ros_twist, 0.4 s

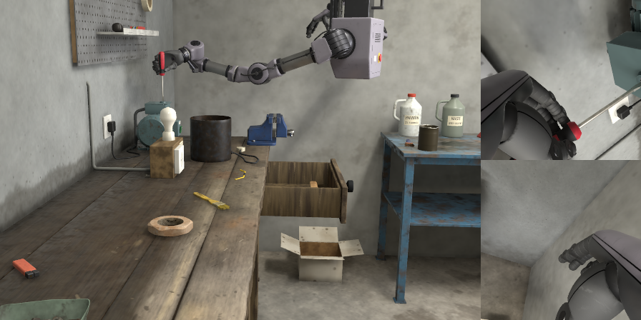R 281 -352 1362, 0 0 -100, 100 0 0, 96, tips 15 -12 123, 26 105 124, 5 106 125, -16 106 122, -40 102 103. L 701 502 1208, -25 93 -26, -96 -20 18, 13, tips 15 -32 124, 22 -62 125, 5 -58 125, -12 -59 122, -30 -57 109. Base. Camera -553 2482 1327, 40 -89 -21, -91 -41 1

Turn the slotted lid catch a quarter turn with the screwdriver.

right_twist: {linear: {x: 0.000, y: 0.000, z: 0.000}, angular: {x: 0.00, y: 0.00, z: 0.00}}
right_gripper: {position: 0.096}
right_thumb: {thumb_x: 0.000, thumb_y: 0.000, thumb_z: 0.000}
right_index: {index_x: 0.000, index_y: 0.000, index_z: 0.000}
right_middle: {middle_x: 0.000, middle_y: 0.000, middle_z: 0.000}
right_ring: {ring_x: 0.000, ring_y: 0.000, ring_z: 0.000}
right_little: {little_x: 0.000, little_y: 0.000, little_z: 0.000}
left_twist: {linear: {x: 0.000, y: 0.000, z: -0.008}, angular: {x: 0.00, y: 0.00, z: 0.00}}
left_gripper: {position: 0.000}
left_thumb: {thumb_x: 0.000, thumb_y: 0.000, thumb_z: 0.000}
left_index: {index_x: 0.000, index_y: 0.000, index_z: 0.000}
left_middle: {middle_x: 0.000, middle_y: 0.000, middle_z: 0.000}
left_ring: {ring_x: 0.000, ring_y: 0.000, ring_z: 0.000}
left_little: {little_x: 0.000, little_y: -0.001, little_z: 0.000}
cmd_vel: {linear: {x: 0.000, y: 0.000}, angular: {z: 0.000}}
